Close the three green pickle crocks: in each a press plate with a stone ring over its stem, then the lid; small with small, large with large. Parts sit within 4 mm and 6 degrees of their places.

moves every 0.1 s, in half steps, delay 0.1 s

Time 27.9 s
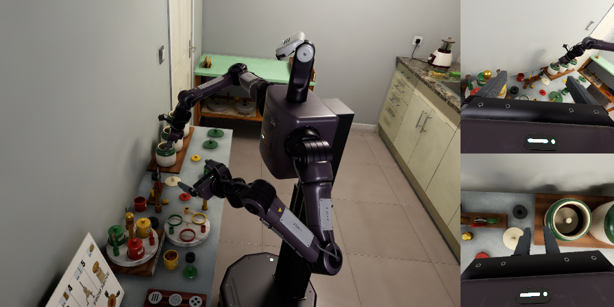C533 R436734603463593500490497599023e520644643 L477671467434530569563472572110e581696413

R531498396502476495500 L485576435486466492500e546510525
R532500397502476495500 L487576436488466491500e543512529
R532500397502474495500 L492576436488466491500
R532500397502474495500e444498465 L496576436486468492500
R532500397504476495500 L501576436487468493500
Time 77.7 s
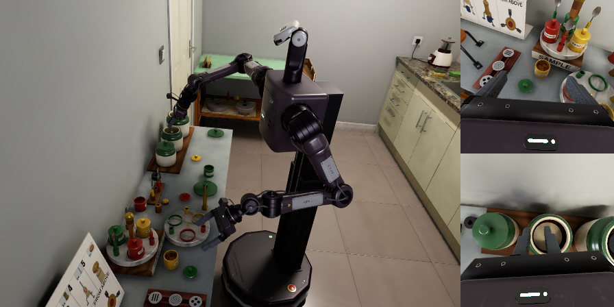C533 R430726654451587496484496599025e529645690 L485733462421557480475500597110e616703495

R490480425507466487500
R492486424507468484500
R492492424508468486500
R490496425507466487500
R492502424507466487500
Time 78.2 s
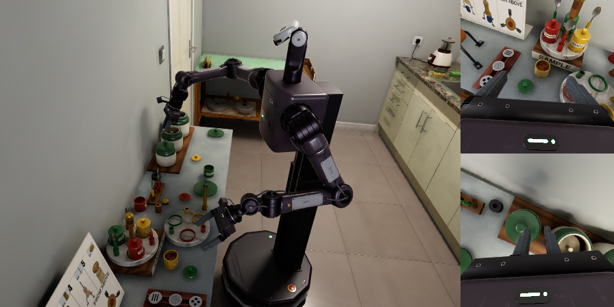C533 R427723635464593489456493589025e516650684 L485733462421557480475500597110e616703495

R492510424507468487500e435508449
R493516426508468486500e437508444
R493522430508466486500
R494530432507466487500
R494534439507468487500
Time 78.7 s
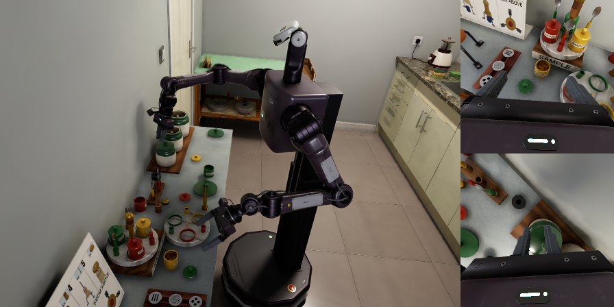C533 R424729613482597486426496567025e496655666 L485733462421557480475500597110e616703495

R497540445507470487500
R499536457506474490500e461496437
R499526473503482494500e473490456
R500512488501490497500
hold
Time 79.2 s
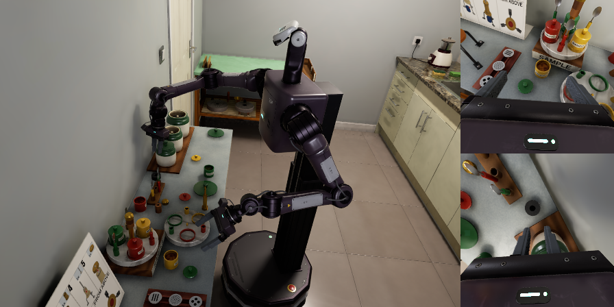C533 R423737603494599488414501550025e487655652 L485733462421557480475500597110e616703495

hold
hold
R502500499
hold
hold
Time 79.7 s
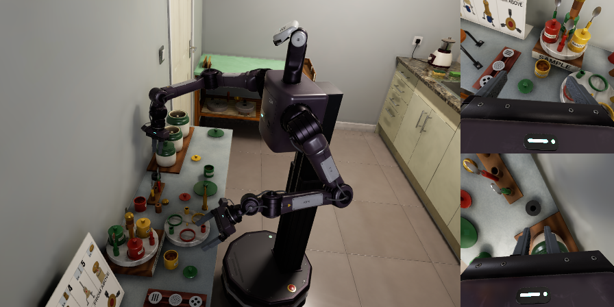C533 R423738603494599488414501550025e487655652 L485733462421557480475500597110e616703495

R503500501
hold
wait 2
R501512493500500500537
R498526485
R498534480
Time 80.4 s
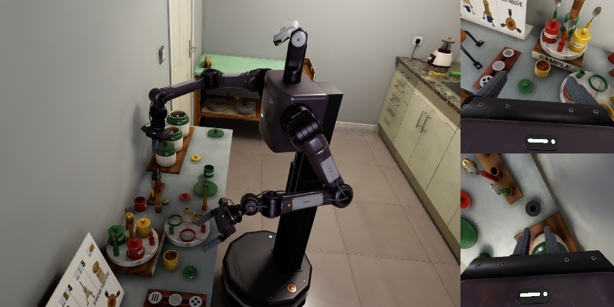C533 R423739602494599488414501550025e487655652 L485733462421557480475500597110e616703495

R498536480
R499538482501500502500
R500538484
R498538485
R497538486
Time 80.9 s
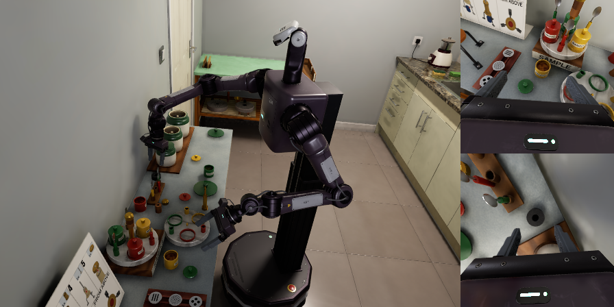C533 R422751597493599488414500550062e485661644 L485733462421557480475500597110e616703495

R500542488
R500540491
R502540495
R503540496
R502536499
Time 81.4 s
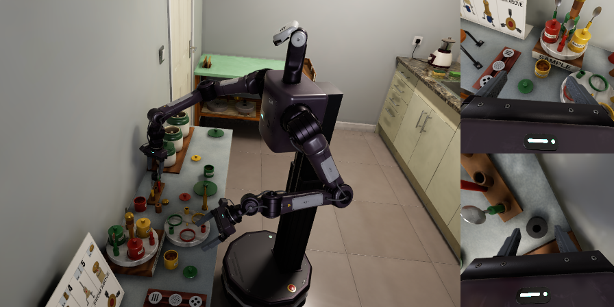C533 R421761594494599488414500550062e485665639 L485733462421557480475500597110e616703495

R502528499
R502514499
hold
hold
hold
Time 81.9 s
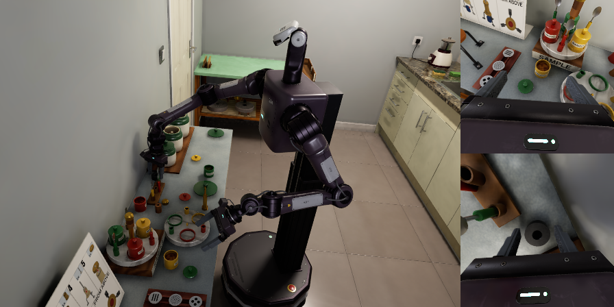C533 R421768594493599488414500550062e485668635 L485733462421557480475500597110e616703495

hold
R502498503
R502496503
hold
hold
hold
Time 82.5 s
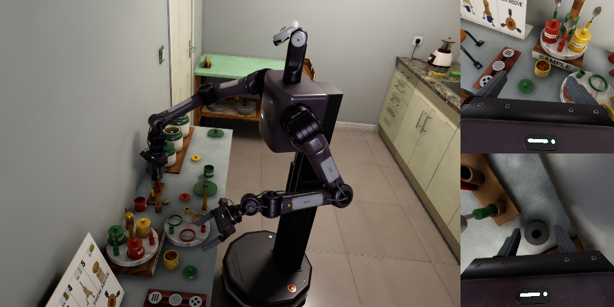C533 R421768594493599488414500550062e485668636 L485733462421557480475500597110e616703495

R503498501501500502476
hold
hold
hold
hold
hold
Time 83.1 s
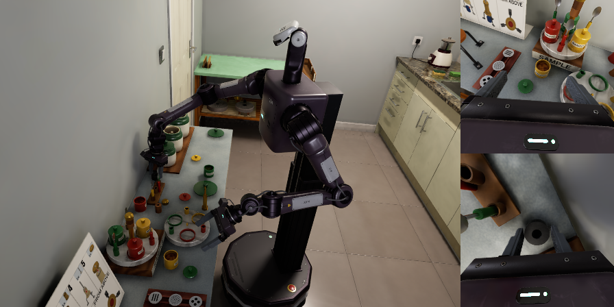C533 R421767594493599489414499550046e485668636 L485733462421557480475500597110e616703495

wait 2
R503490501500502500490
R503472501500506500500
R505444504500512500500
R509416511500518500500
R514400522500522500500
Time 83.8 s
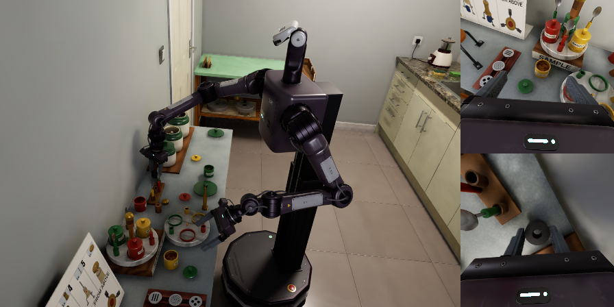C533 R422759595492599489417499556046e485664643 L485733462421557480475500597110e616703495

R522398531499524498500
R526402543499524498500
R529408552500524500500e520450560
R534418566500524500500e528436567
R539428574500524500500e538438568
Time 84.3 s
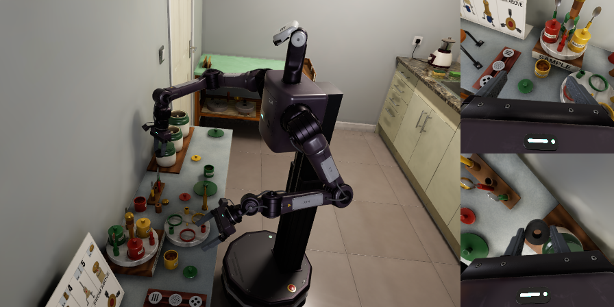C533 R428732606489599491432499574046e492650661 L485733462421557480475500597110e616703495

R540442585499524498500e542446563
R538454593499524498500e550456561
R532468599500524500500e555470554 Le497502499
R525484603500524500500e557486549
R517500605502524499500
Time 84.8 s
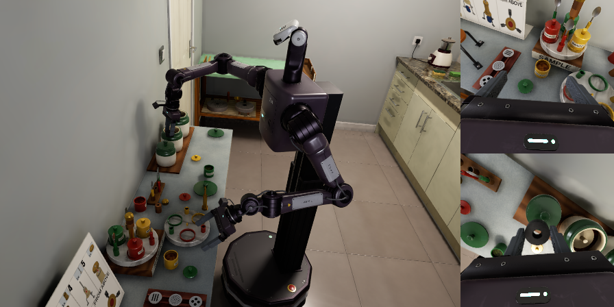C533 R437720629487599493449500586046e504641676 L485733462421557480475500597110e616702495

R507514606502522499500
R495528601500522500500
R484542591500524500500
R476542573501520502500
R477534549501514502500
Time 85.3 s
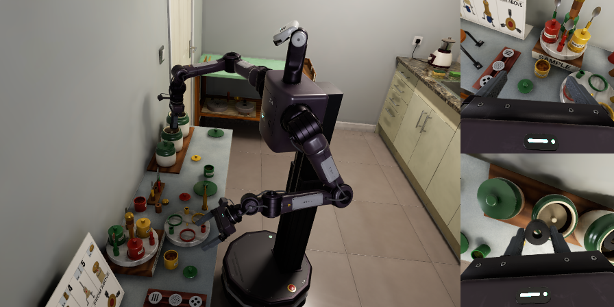C533 R437726657487599496470500595046e514642683 L485733462421557480475500597110e616703495

R485520527501510502500
hold
R502498499
hold
hold
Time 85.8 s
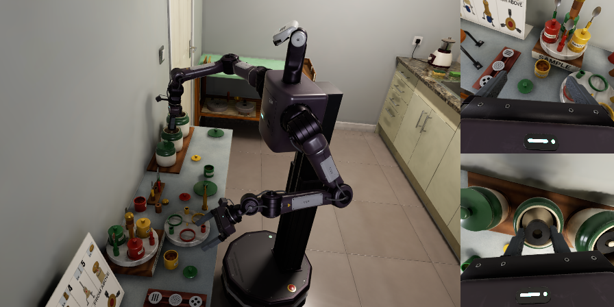C533 R433732665486599497478500597046e512644682 L485733462421557480475500597110e616703495

hold
hold
R503496496
R502496495
hold
hold
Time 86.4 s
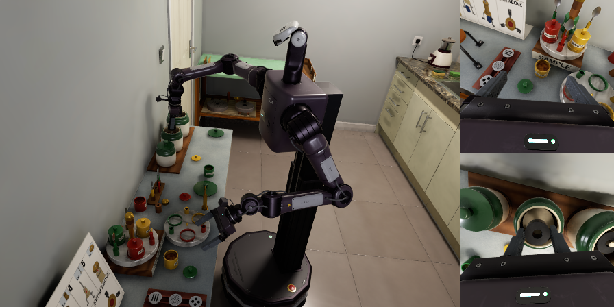C533 R433732664486599497478500597046e512644682 L485733462421557480475500597110e616703495

hold
R501510502
R499522503499498498500
R501528502
R503530501
R504530500
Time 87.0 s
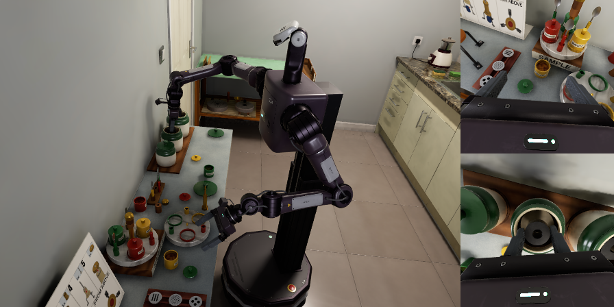C533 R433739665487599497477500597046e510646681 L485733462421557480475500597110e616703495

R503526498
R503524498
R501518497
R502508499
hold
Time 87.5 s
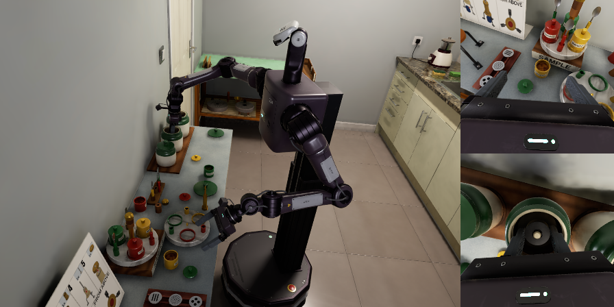C533 R432745665487599497477500597046e509648680 L485733462421557480475500597110e616703495

hold
R503500498500500500510
R503500498500500500506
hold
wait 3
R502492499
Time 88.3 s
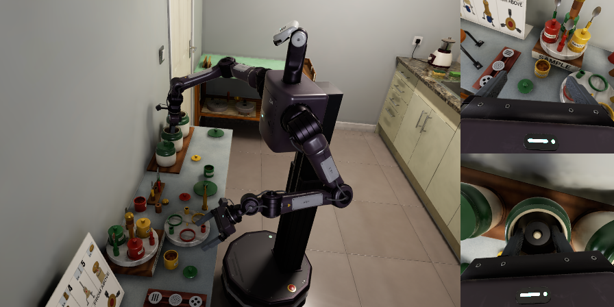C533 R433745665487599497477500597052e509648680 L485733462421557480475500597110e616703495

R502480499
R502462499
R502444499e503478505
R514442481500500504500
R535452448496496514500
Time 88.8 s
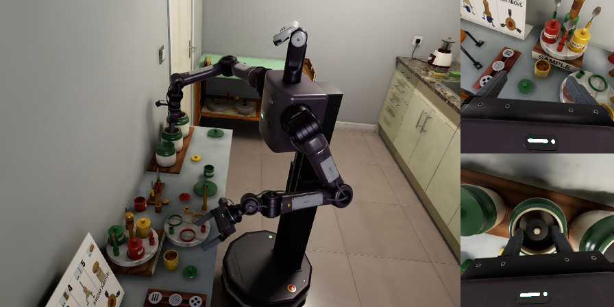C533 R433736664486599497477500597052e512644682 L485733462421557480475500597110e616703495

R554472424492494518500
R561490416493494520500
R561502411493494520500
R561508409491492521500
R562512410491492521500
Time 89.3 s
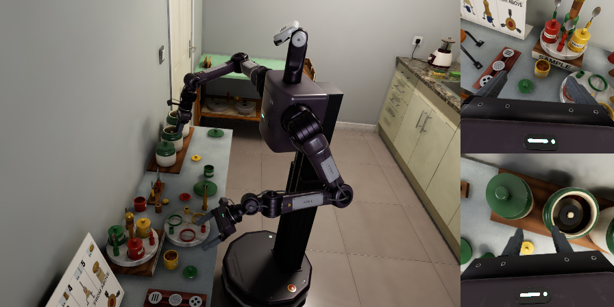C533 R447732643469595490471501596052e529643690 L486733462421557480475500597110e616703495

R563514412490494519500
R561516413491494521500
R560518414491492521500
R559522412491492521500
R559524412491494521500
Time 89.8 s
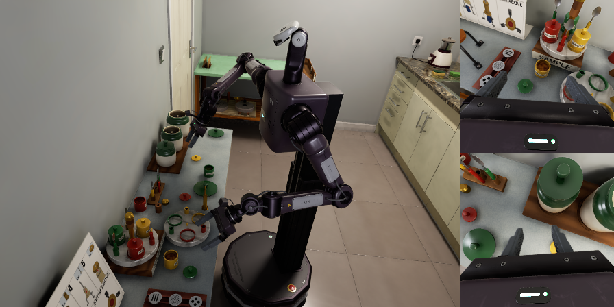C533 R464737619452585480465502594052e533645691 L485733462421557480475500597110e616703495

R559526417493494520500
R555528421493492520500
R552528425491494521500
R550530429493494520500e452582463
R549534432493494520500e461606451
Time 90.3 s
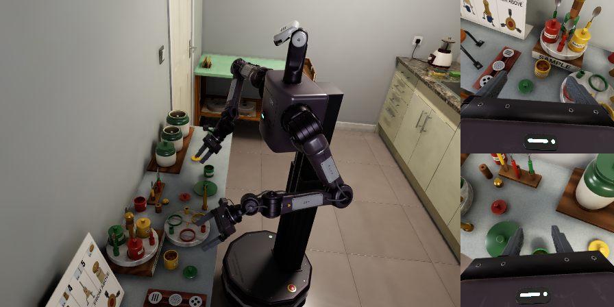C533 R479745596439574471459501591052e522659685 L485733462421557480475500597110e616703495

R548538430491496521500e472620438
R547538433493496520500e482616427
R539530446494496517500e492590436
R527522462495498512500
R513512482
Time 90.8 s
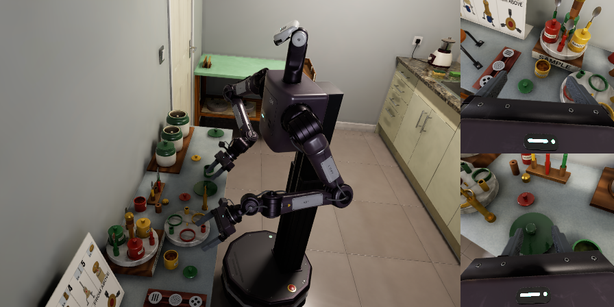C533 R491755579430561464454500589052e518685669 L485733462421557480475500597110e616703495

R504502495499500503500
R500498500
hold
hold
hold
R499500503
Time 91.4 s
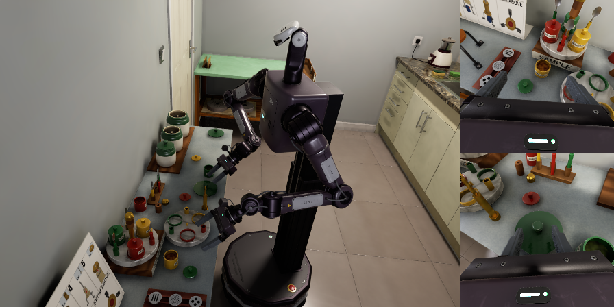C533 R492756578429560463454500589052e518686668 L485733462421557480475500597110e616703495

hold
R501500502
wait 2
R491506496500500500494
R481514490
R472522483
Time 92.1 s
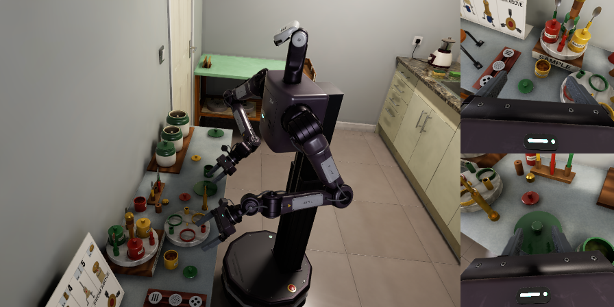C533 R490757577429560463454500589052e517686667 L485733462421557480475500597110e616703495

R471528482500498500500
R483528489
R493520495
R499510498
hold
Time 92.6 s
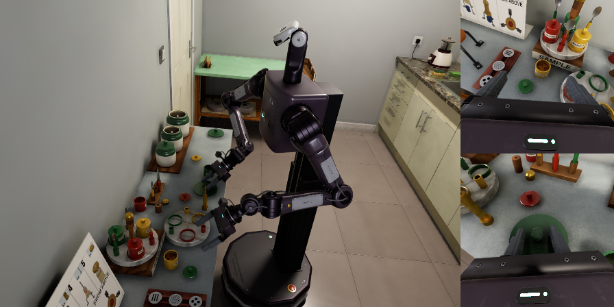C533 R485764574429560463454500589046e516688665 L485733462421557480475500597110e616703495

R503500501
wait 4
R503498501
hold
hold
R503500501
hold
R503498501500500500469
hold
hold
hold
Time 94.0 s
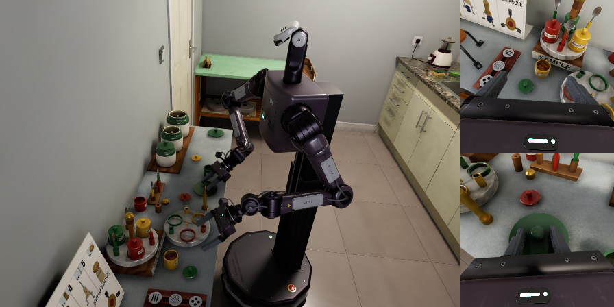C533 R485764574429560463454500589046e516688665 L485733462421557480475500597110e616703495

hold
hold
hold
hold
R501490502498502501500
R499474503498504501500
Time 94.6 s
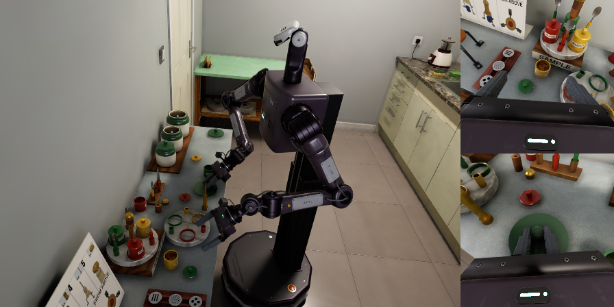C533 R485764574429560463454500589023e516688665 L485733462421557480475500597110e616703495

R497448511501508502500
R493422524501514502500
R487412542500516500500e500464530
R479416562498518501500
R473426575499518503500
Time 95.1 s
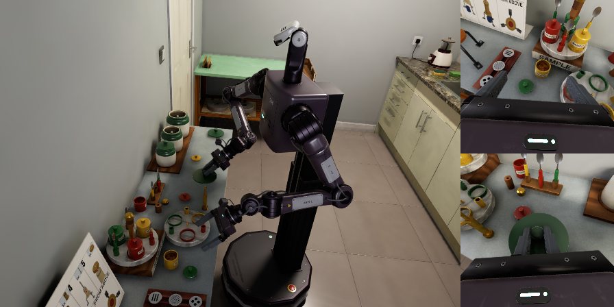C533 R482744584425560472466500594023e517680672 L485733462421557480475500597110e616703495

R470434586501518502500
R468444591500520500500
R467454594498520501500
R467460596499518503500
R466466599501518502500
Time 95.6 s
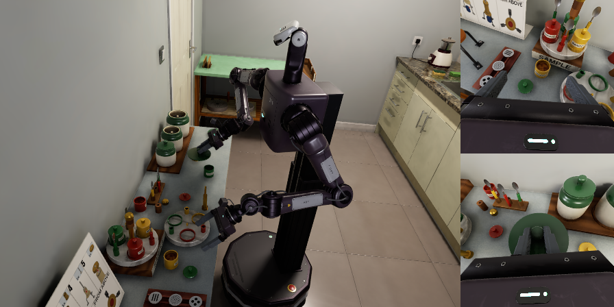C533 R473730609421559486483500599023e528657688 L485733462421557480475500597110e616703495

R466472599500518500500
R465474602500518500500
R466478604500518500500
R468480603500518500500e563446506
R465482602500518500500e554462502 Le499500498
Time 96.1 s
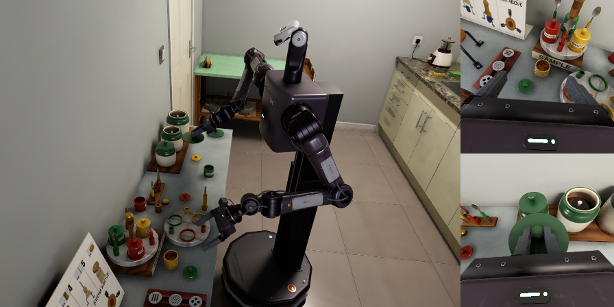C533 R463724638420560500500500600023e547635694 L485733462421557480475500597110e616702495

R465486602501520502500e542472502
R468490603500520500500
R464486605501518502500
R469492604501518502500
R468492603500518500500
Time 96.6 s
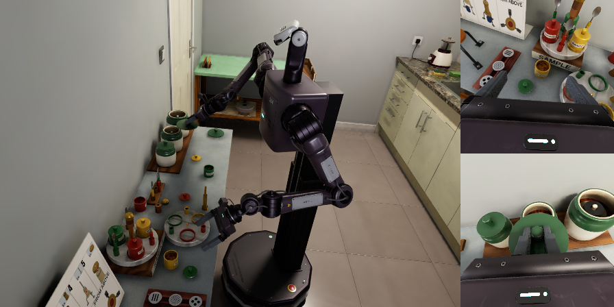C533 R453721667421559515518500598023e555630693 L485733462421557480475500597110e616703495

R467492601500518500500
R468494598501518502500e498512501
R473496584501516502500
R481496561500512500500
R490496535
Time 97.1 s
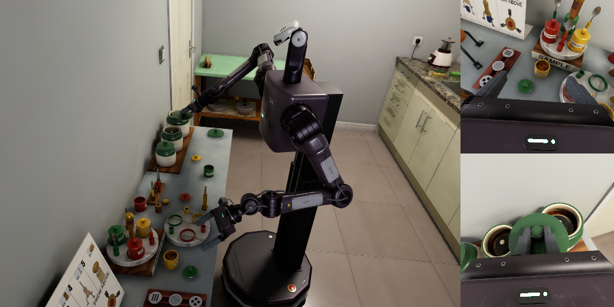C533 R444721692424560526533501594023e555631693 L485733462421557480475500597110e616703495

R498496513501502502500
hold
hold
hold
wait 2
R503494496
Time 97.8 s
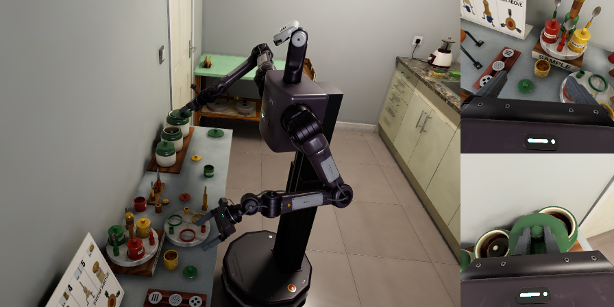C533 R444721694424559527534500594023e554631694 L485733462421557480475500597110e616703495

R502494495
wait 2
R503496498
R503496501
R494498517
R483500535502500499500
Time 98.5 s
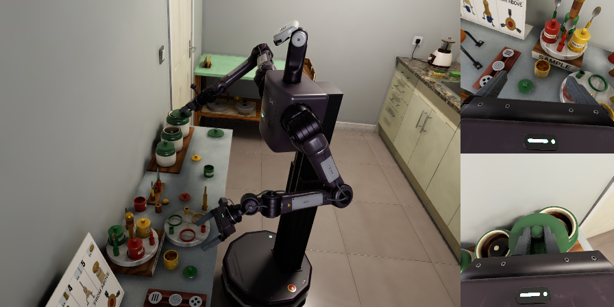C533 R443721694424559527534501594023e554632694 L485733462421557480475500597110e616703495

R473506550
R469510559500502500500
R475512546
R490512526
R499514510
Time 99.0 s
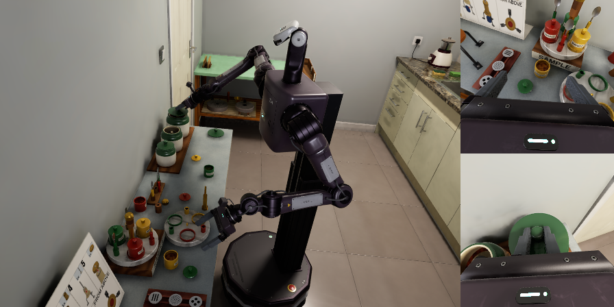C533 R436724707425560528534500594023e549635694 L485733463421557480475500597110e616703495

R503516501
R503514496
R503510498
R503504498
R503500498
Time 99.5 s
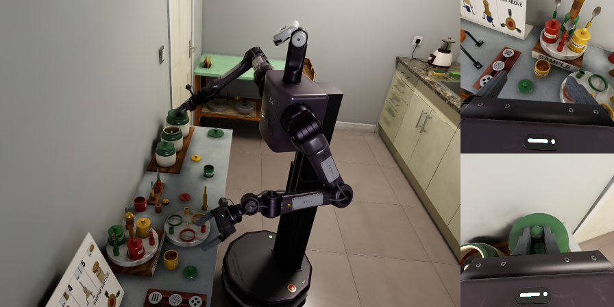C533 R435729708425559528535500594023e546637694 L485733462421557480475500597110e616703495

hold
hold
R503500498501500497523
hold
R502500499500500500500
hold
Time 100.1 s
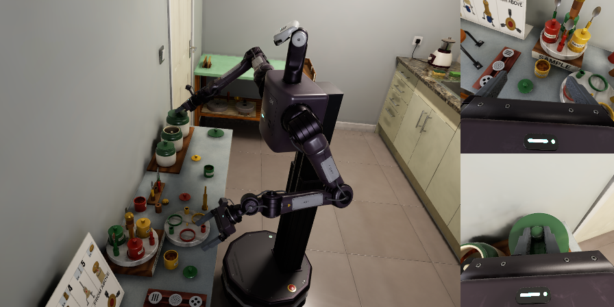C533 R436729708425560528535500594023e546637694 L485733462421557480475500597110e616703495

hold
R502498499
hold
hold
R506488499
R509472500500504500500
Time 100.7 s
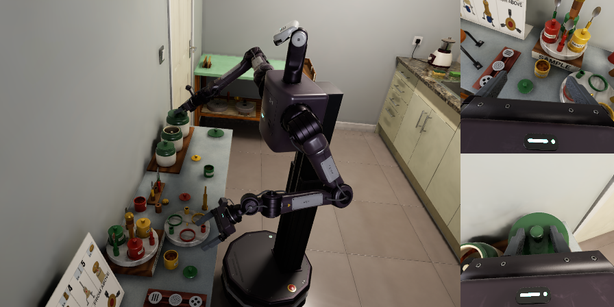C533 R436729708425560528535500594046e545637694 L485733462421557480475500597110e616703495

R528462501500508500500
R561462503501512502500e555470499
R589480503501514502500e560468496
R600506504500516500500e547470494
R603528504500516500500e528476493
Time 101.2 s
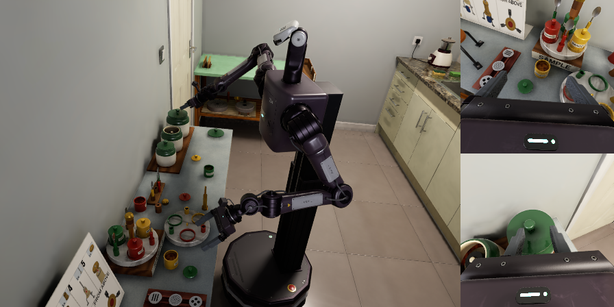C533 R451723709428560536544500590046e559628693 L485733462421557480475500597110e616703495

R600540504500516500500e518482495
R596548504500516500500e503492498
R594552505501516502500e489502501
R593558503501516502500e475512505
R589560503500518500500e466526505
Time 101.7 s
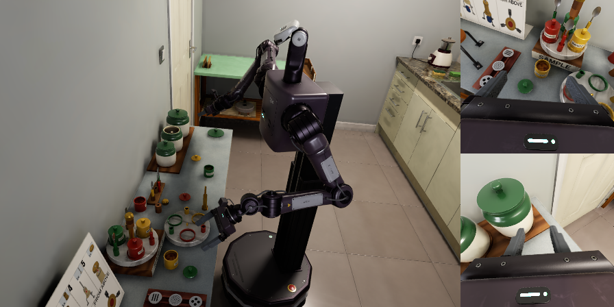C533 R475734710434559545556500583046e560626692 L485733462421557480475500597110e616703495

R585564505502516499500e448534506
R580566504503516501500e429544505
R567558501501514502500e432546501
R548544501500510500500
R530528500500506500500
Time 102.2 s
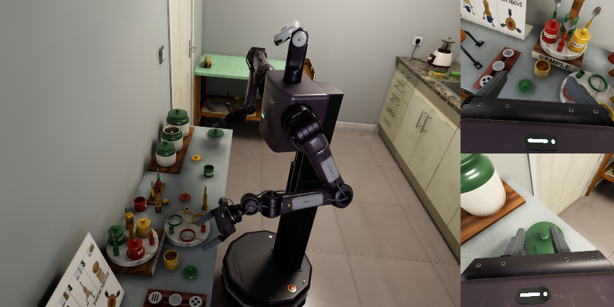C533 R497752711441559555568500573046e545636694 L485733462421557480475500597110e616703495

hold
R503500498
R502498499
hold
hold
R492504507
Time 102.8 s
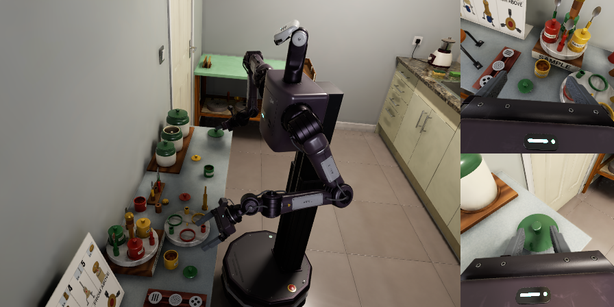C533 R501756711443559557570500571046e542640693 L485733462421557480475500597110e616703495

R483512514
R475524521
R473530522501502502500
R483528514
R494522506
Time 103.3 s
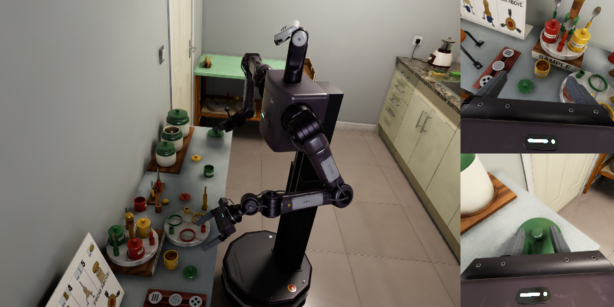C533 R495762716442558557571500571046e539645693 L485733462421557480475500597110e616703495

hold
hold
R503498498
hold
hold
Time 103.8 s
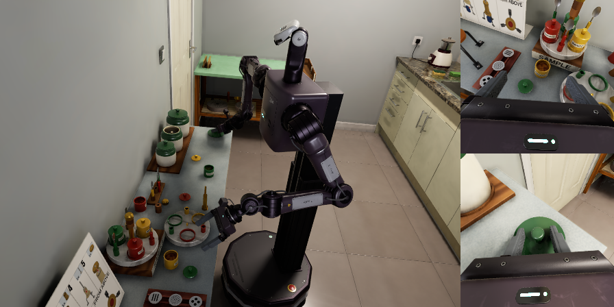C533 R495764717443558557571500571046e538646692 L485733462421557480475500597110e616703495

hold
R502498499500500500469
hold
hold
hold
hold
